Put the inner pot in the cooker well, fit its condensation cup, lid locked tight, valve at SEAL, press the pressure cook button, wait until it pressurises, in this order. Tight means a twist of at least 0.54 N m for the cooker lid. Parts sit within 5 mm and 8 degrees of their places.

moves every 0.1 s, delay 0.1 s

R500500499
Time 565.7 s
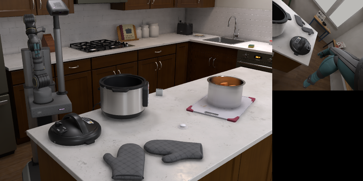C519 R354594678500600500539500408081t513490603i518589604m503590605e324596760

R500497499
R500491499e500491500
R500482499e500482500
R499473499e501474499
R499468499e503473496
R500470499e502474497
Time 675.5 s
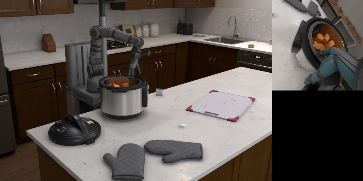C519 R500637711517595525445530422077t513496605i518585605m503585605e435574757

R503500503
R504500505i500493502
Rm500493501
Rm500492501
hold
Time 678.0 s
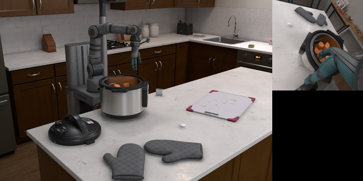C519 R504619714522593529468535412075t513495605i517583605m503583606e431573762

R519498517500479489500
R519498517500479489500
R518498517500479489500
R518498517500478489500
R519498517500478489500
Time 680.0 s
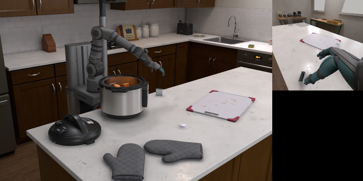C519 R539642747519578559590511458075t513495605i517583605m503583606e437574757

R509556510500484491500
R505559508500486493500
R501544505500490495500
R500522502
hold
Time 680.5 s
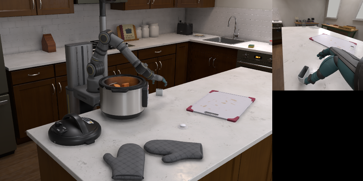C519 R542664751514577563597501477075t513495605i517583605m503583606e451579745

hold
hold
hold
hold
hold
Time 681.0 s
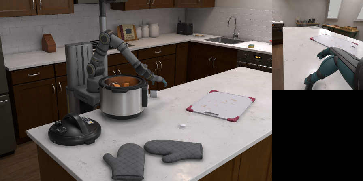C519 R542664752514577563598500478075t513495605i517583605m503583606e452580744

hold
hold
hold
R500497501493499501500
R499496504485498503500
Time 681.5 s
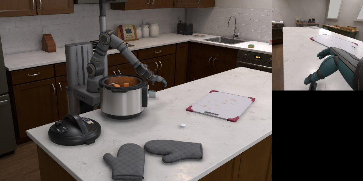C519 R542664752514577563598500478075t513495605i517583605m503583606e452580744

R494498506479497504500
R488503507478496504500
R480510506478496504500
R477515506478497504500
R478518505482497503500
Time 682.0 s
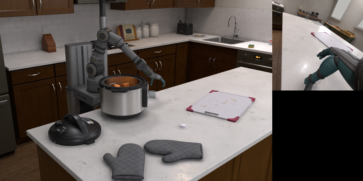C519 R537666753507592538599499483075t513495605i517583605m503583606e447577751

R484520503488498503500
R491522500494499502500
R496524498
R498525497
R499523497
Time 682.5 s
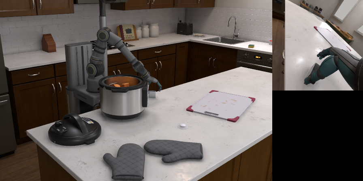C519 R532675754504597524599500485075t513495605i517583605m503583606e447577752

R500515498
R500507498
hold
hold
hold
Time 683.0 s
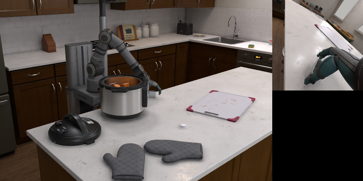C519 R532681753504597524599500485075t513495605i517583605m503583606e450579747

R496500497
R493500496
R493500496
R496499497500500499500
hold
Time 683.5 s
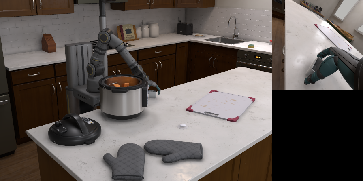C519 R530681753504597524599500485075t513495605i517583605m503583606e449578748

hold
hold
hold
Rt500502500i500497500m500498499
Rt500504500i500495500m500496499
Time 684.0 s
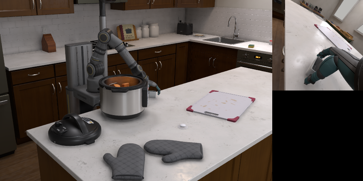C519 R530681752504597524599499485075t513495605i517583605m503583606e449578748

Rt500504500i500495500m500496500
Rt500504500i500495500m500495500
Rt500504500i500495500m500495500
Rt500504500i500495500m500495500
Rt500504500i500495500m500495500
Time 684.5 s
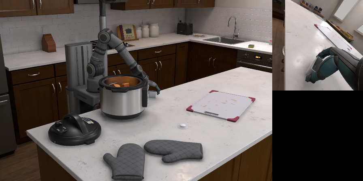C519 R530681752504597524599499485061t513501605i517575605m503576605e449578748

Rt500504500i500495500m500495500
Rt500504500i501495500m500495500
Rt500504500i501495500m500495500
Rt500504500i500495500m500495500
Ri500495500m500495500
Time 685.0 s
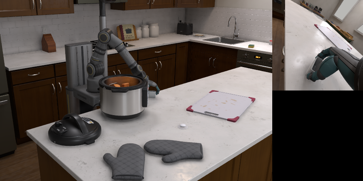C519 R530681752504597524599499485049t513507605i518568605m504569605e449578748

Rt500499500i499500500m500495500
Rt500503500i500498500m500499500
Rt500509500i500496500
Rt500516499i500492499m500498499
Ri500492499m500497499
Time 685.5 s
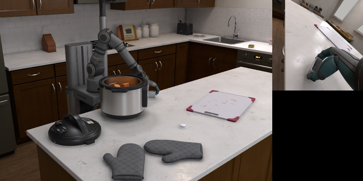C519 R530681752504597524599499485047t513507605i518566605m503567605e449578748

Ri500490499m500494499
Rt501514498
hold
Ri499490498
hold
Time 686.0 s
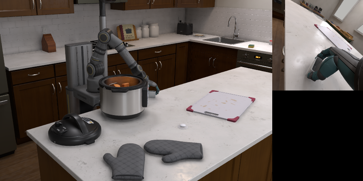C519 R530681752504597524599499485045t512508604i518565606m503566605e449578748

R499498500
R499487500
R499474500
R499464499
R499457499500501501500
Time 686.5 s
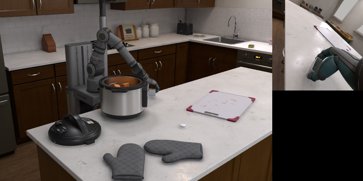C519 R530675753505597524599499485045t512508604i517565605m503566605e447577750

R497454498500502501500
R494456497500507501500
R490463495500512501500
R487471495500518501500
R485478494500521501500
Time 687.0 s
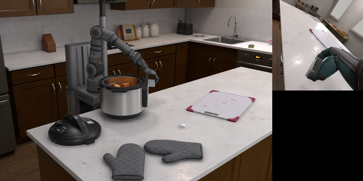C519 R528658752506597523597500476045t512508604i517565605m503566605e435574760

R484482494500523500500
R483484493500524500500
R483484493500524500500
R483484493500524500500
R483484493500524500500
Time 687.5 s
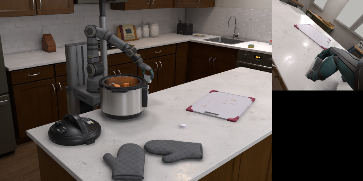C519 R521650749513597520584500445045t512508604i517565605m503566605e423574771

R483484494500524500500t502515499i500491499
R484484494500524500500
R484484494500524500500
R484484493500524500500
R483484493500523500500
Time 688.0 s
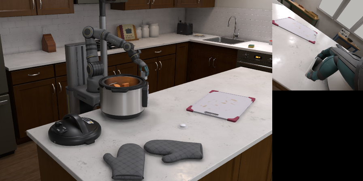C519 R514643747520597514559499419045t513508604i518565605m503566605e417579787

R483484494500523500500
R483484494501523500500e497512518
R484484494501524500500e497507510
R484484493500524500500e497502502
R484484493500524501500e498500499
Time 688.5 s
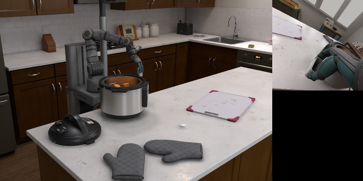C519 R507636744524597507527500404045t514508604i518565605m503566605e415586797

R484484493500523501500e498497496
R484484493500523500500e501497497
R484484493500523500500e504500501
R484484493500524500500e506500503
R484484494500524501500e507498499
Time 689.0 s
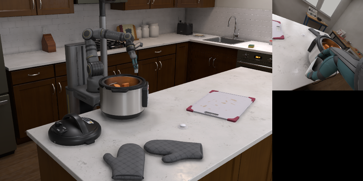C519 R500629742524597498493500400045t514508604i518565605m503566605e415585796

R484484494500524500500e508497499
R484484493500523500500e507495495
R484484493500523500500e508494494
R485485493500522501500e509495495
R490490495500515501500t500515499
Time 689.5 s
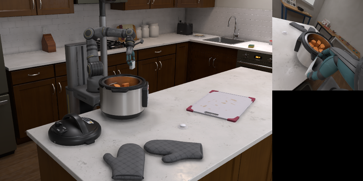C519 R493622739522597490459500409045t514508604i518565605m503566605e417584796

hold
R499499498500502500500
hold
hold
hold
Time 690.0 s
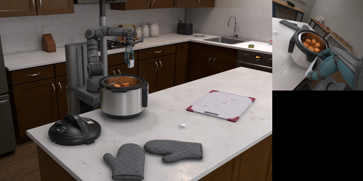C519 R491621738521597487450500414045t513508605i518565605m503566605e419583795

hold
hold
hold
hold
Re497496493
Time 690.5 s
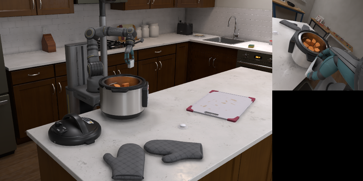C519 R491621738521597487450500414045t513508605i518565605m503566605e419584795

hold
hold
hold
hold
B499497500
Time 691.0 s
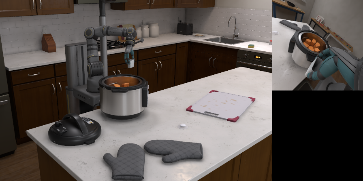C519 R492621738521597487450500414045t513508605i518565605m503566605e419583793

B497487500
B494474500
R497499496 B491461500
B488451500
B486443500
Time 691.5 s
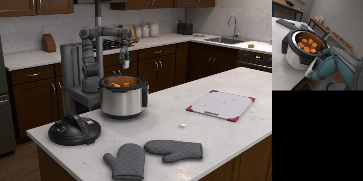C519 R481621733521597488450500414045t513508605i518565605m503566605e410583789

B485437501
B484435501
B484435500
B485439500
Rt499515499 B487445500
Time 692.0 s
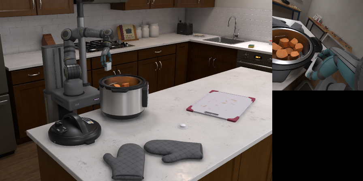C519 R451621718521597487450500414045t513508605i518565605m503566605e382582775

B489455501
B492466500
B495478500
hold
hold
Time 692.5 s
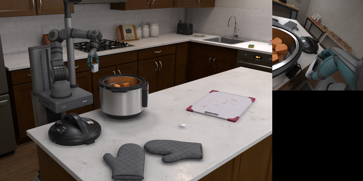C519 R434621709521597488450500413045t512508605i518565605m503566605e362582764

hold
hold
Rt502515499
hold
hold
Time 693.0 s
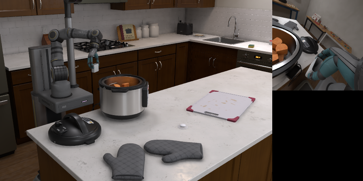C519 R435621709521597488450500413045t512508605i518565605m503566605e362582764

R507517493500501500500
R514534488500502500500
R518543485
R518539487
R516533489
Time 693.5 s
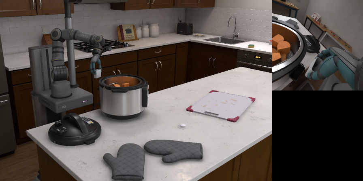C519 R439631706520597487448499414045t513508605i518565605m503566605e366581762

R514528490
R510519493
hold
hold
hold
